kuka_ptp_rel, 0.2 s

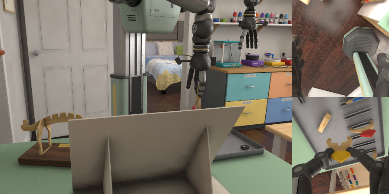R joints 93 39 -110 108 -72 -4 21, 483 -193 219, 0 0 -100, -72 69 0, 18, tips 0 -19 144, 23 87 141, 0 17 146, -23 87 141. L joints 133 65 -130 124 -81 14 -126, 424 351 371, 0 0 -100, 0 -100 0, 126, tips 0 76 145, 23 -74 147, 0 -74 147, -23 -74 147. Torso joints 841. Base. Camera 1003 -1040 439, -67 70 -25, 72 69 1

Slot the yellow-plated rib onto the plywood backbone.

R: PTP_REL {A1 1.17, A2 7.24, A3 -0.05, A4 2.84, A5 -0.91, A6 -0.01, A7 -1.35}
R: GRIP(3.3)
